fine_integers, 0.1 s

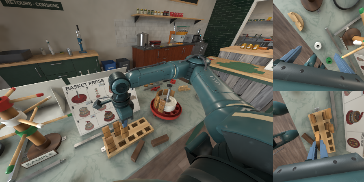R 360 -128 172, 0 0 -100, 100 -4 0, 11. L 340 400 253, -1 0 -100, 68 -74 0, 110. Base. Camera 106 -44 528, 71 -42 -57, -51 -86 0
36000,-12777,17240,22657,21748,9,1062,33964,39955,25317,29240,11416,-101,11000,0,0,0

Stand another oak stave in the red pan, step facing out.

36086,-17939,20740,23674,20636,8,0,33939,39892,25359,29248,11419,-88,11000,1,-2,-1
